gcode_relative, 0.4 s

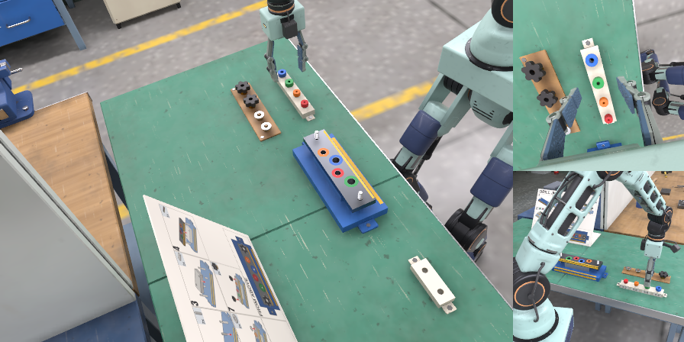R 375 -371 79, 0 1 -100, -97 24 0, 70. Camera 927 397 841, -28 -56 -78, -79 59 -13

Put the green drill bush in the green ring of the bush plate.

G91 G1 X0.3 Y-0.7 Z-8.6 A0.0 B0.0 C0.0 S41.8
